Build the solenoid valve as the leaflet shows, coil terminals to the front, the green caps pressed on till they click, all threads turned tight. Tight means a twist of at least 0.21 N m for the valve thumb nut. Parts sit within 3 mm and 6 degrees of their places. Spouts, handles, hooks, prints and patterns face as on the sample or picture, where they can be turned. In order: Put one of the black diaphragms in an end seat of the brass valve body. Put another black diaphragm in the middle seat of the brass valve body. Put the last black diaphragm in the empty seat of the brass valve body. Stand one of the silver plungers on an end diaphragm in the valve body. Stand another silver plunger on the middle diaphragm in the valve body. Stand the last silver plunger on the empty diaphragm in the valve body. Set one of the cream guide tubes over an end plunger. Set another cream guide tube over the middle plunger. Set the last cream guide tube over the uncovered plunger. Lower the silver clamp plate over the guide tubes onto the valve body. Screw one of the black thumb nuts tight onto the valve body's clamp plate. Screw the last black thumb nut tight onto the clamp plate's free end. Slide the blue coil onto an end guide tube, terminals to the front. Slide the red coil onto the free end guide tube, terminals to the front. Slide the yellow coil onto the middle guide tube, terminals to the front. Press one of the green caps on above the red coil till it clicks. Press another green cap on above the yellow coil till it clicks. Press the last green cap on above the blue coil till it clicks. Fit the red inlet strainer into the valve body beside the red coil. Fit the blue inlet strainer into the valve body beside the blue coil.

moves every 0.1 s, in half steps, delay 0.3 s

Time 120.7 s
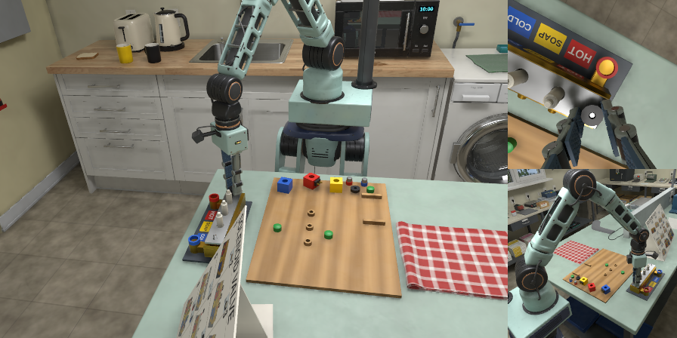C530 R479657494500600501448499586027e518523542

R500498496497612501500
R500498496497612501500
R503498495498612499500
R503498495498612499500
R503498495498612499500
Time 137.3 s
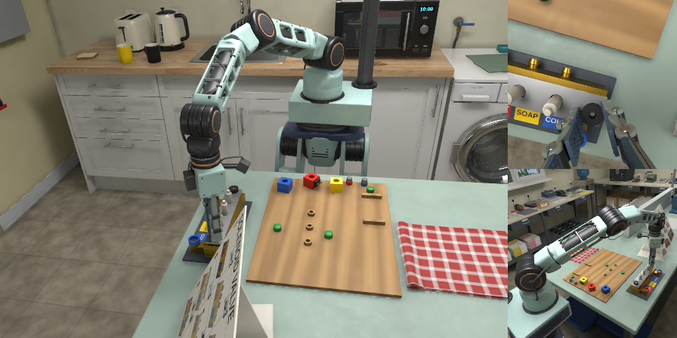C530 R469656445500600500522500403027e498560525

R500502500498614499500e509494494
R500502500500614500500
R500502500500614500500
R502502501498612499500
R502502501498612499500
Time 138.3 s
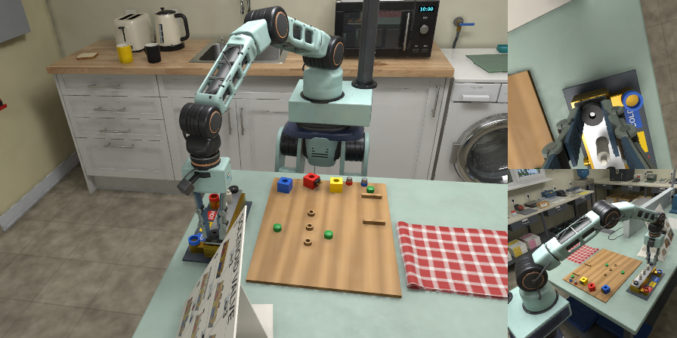C530 R469656445500600500405500530027e506556520

R503502499499612497500
R503502499499614497500
R503502499499614497500
R503502499498612499500
R503502499498614499500
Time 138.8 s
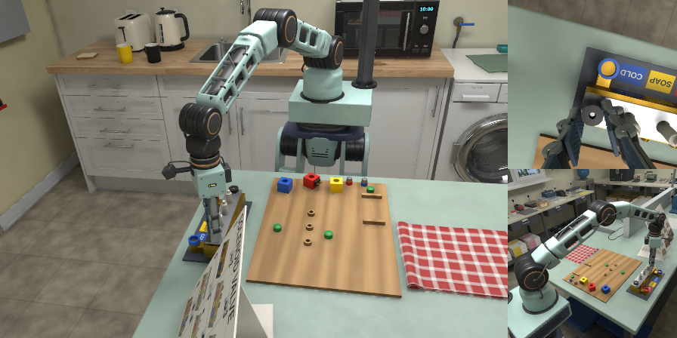C530 R469656445500600501480499598027e512556517

R503502499498612499500
R504502498498612499500
R504502498498614499500
R504502498498610499500
R502502497498598499500
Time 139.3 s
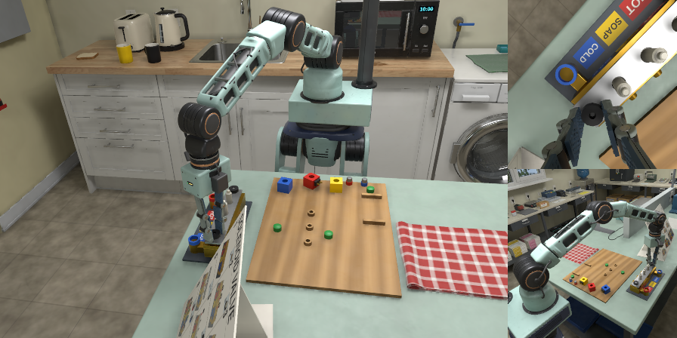C530 R469656445500600500568500574027e516557514

R502502497501580498500
R502502497501546498500
R502502497498516499500
R502502497498502499500
hold
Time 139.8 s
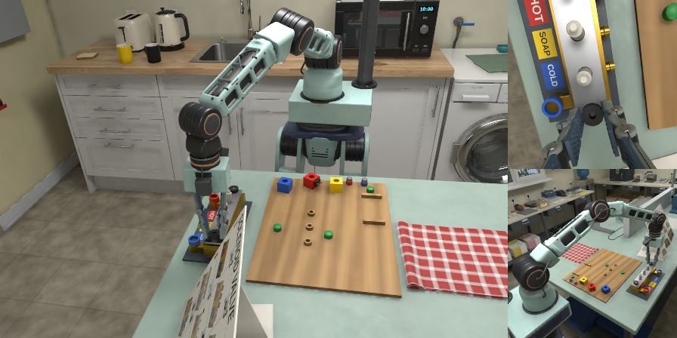C530 R469656445500600501599500484027e521558511

hold
R502502497500498500510
R502502497500498500509
R501500498
hold
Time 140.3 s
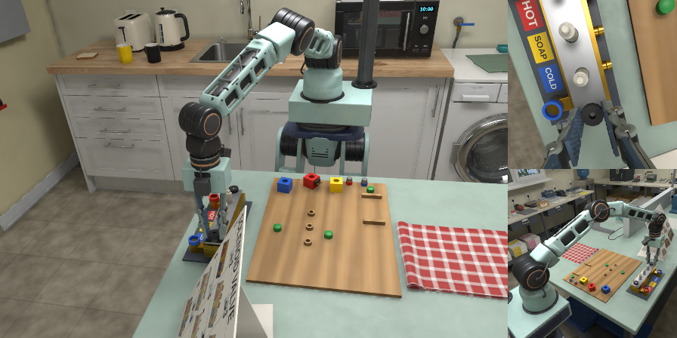C530 R469656445500600500598500481027e521558511

R499498502498494499500
R500500500500466500500
R500500500500432500500e484496511
R500502500500406500500
R497500501499392502500
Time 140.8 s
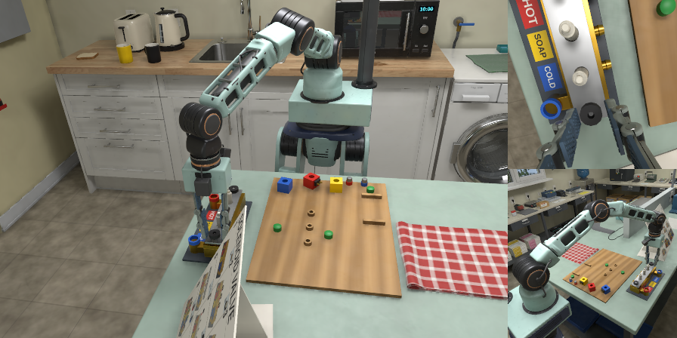C530 R469656445500600500599500486036e521558511

R500500500501382503500
R500500500501380503500
R500500500500382500500
R499498502500382500500
R500500500500382500500
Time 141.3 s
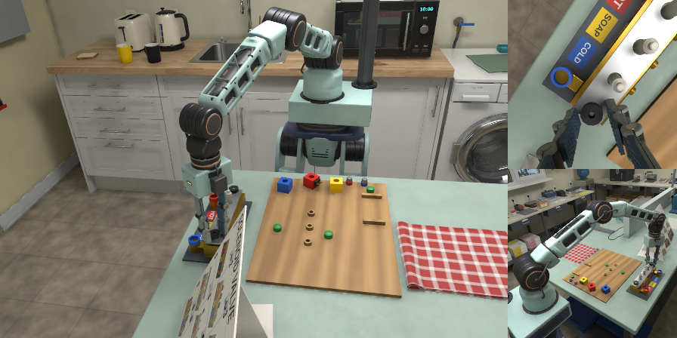C530 R470656445500600500569500573036e517557514

R500500500502382501500
R500502500501382503500
R500500500499382502500
R499498502500384500500
R500500500502382501500
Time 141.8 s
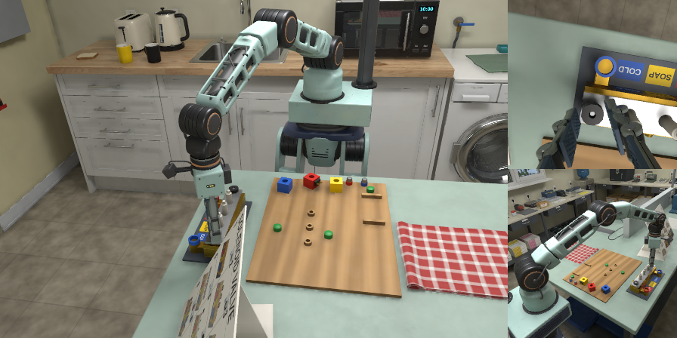C530 R469656445500600500477500597036e512556517

R500502500502382501500
R500500500500382500500
R500500500500384500500
R500500500502382501500e477508514
R500500500502382501500
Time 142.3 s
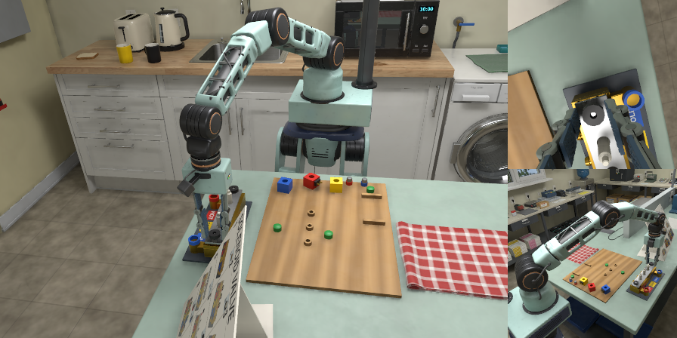C530 R469656445500600500401500511036e507557519

R499500502500382500500
R500502500500382500500
R500500500500382500500
R500500500500382500500
R502500501500384500500
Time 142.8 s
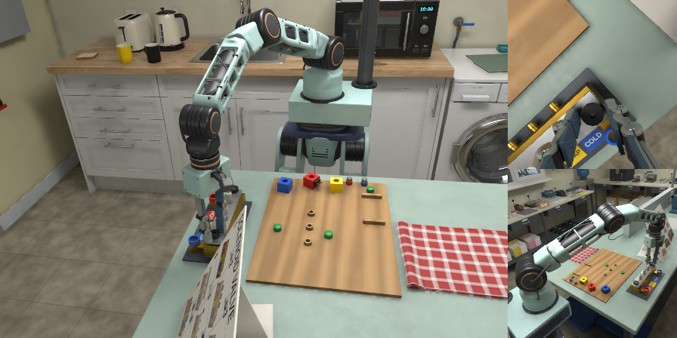C530 R469656445500600500437500422036e501559523

R500502500499398502500
R500500500499416502500
R500500500500450500500
R500500500500482500500
hold
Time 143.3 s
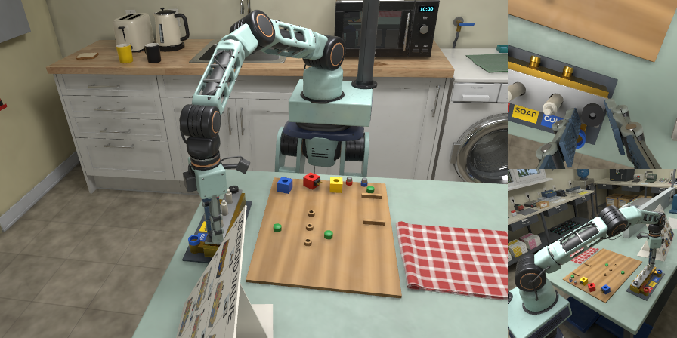C530 R469656445500600500544500410036e497561525

hold
R500500500500500500464
hold
hold
hold
hold
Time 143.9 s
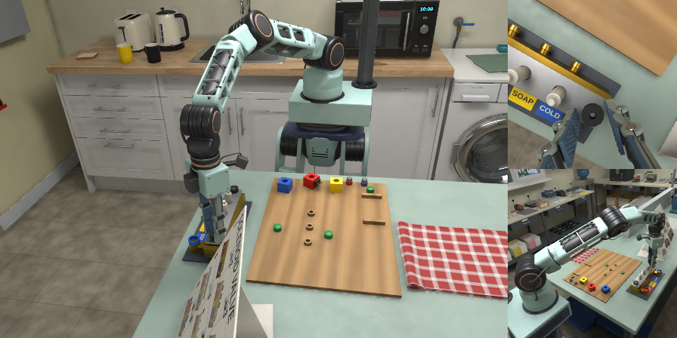C530 R469656445500600500557500418036e497561525

hold
R500500500500506500500
R500500500500536500500
R500500500500568500500
R500500500500594500500
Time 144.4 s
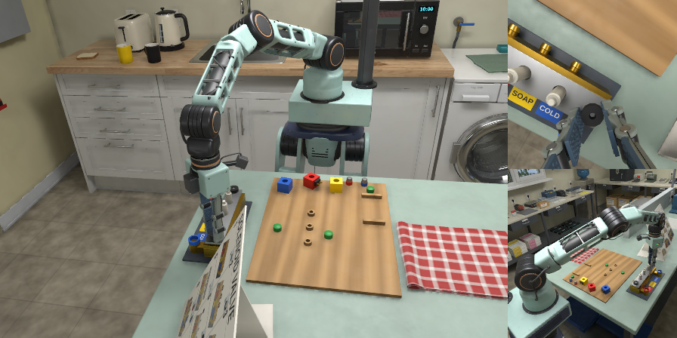C530 R469656445500600500557500418027e497561525

R500500500499610497500
R500500500499618497500
R500500500500620500500
R500500500500618500500e513492494
R500500500500620500500
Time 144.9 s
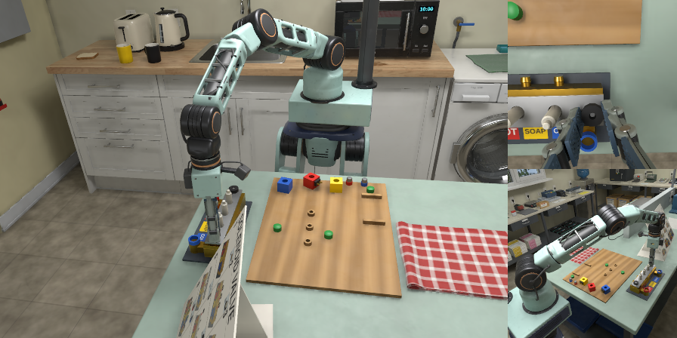C530 R469656445500600500505500400027e499559524

R500500500500618500500
R502500501500616500500
R502500501498618499500
R502500501499618497500
R502500501501618498500
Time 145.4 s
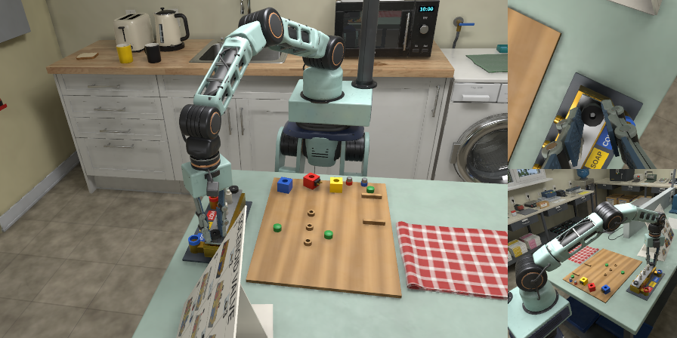C530 R469656445500600500413500451027e504558521

R502500501501616498500
R503500499499618497500
R503500499499618497500
R503500499498620499500
R503500499498620499500
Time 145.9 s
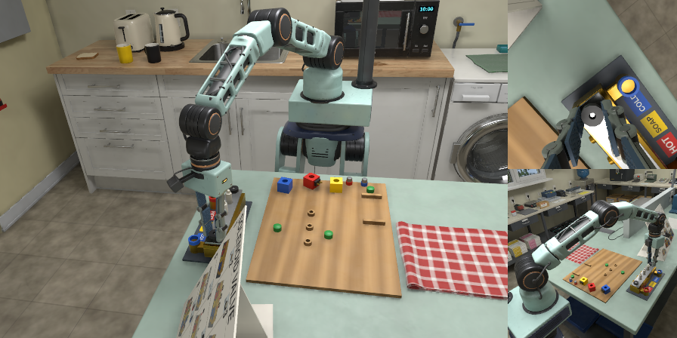C530 R469656445500600500417500556027e509556518

R503500499498620499500
R503500499498618499500
R503500499498616499500
R503500499498618499500
R504500498498620499500
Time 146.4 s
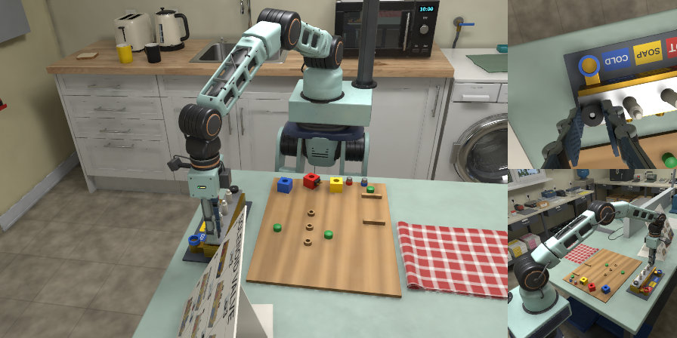C530 R469656445500600501526499597027e514557515

R504500498498616499500
R502500497498602499500e510502495
R502500497498582499500
R502500497498548499500
hold
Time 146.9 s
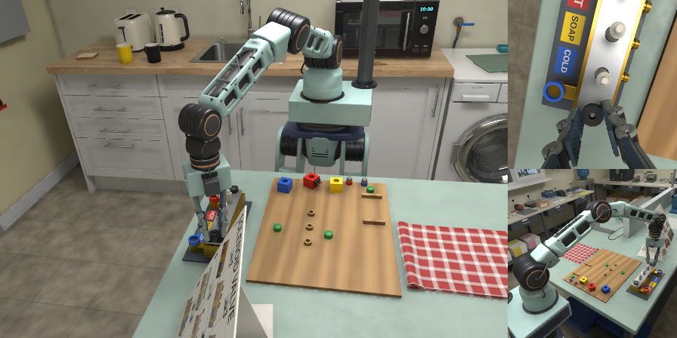C530 R469656445500600500598500521027e519558512

hold
hold
R502498497500500500510
R502498497500500500509
R502498497498498499500
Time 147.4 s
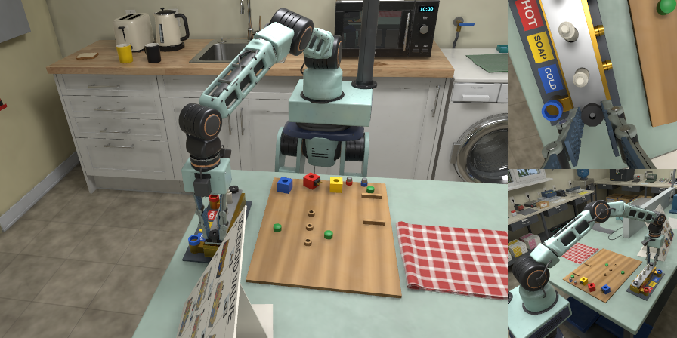C530 R469656445500600500598500481027e520558511

hold
R499502502500480500500
R499502502500448500500
R499500502500418500500
R499500502499396502500
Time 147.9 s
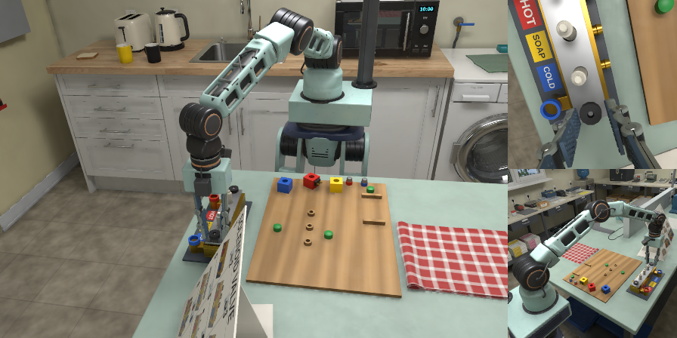C530 R469656445500600500599500483036e520558511

R500500500499386502500
R500500500502382501500
R498500499502384501500
R500500500499382502500
R500498500499382502500
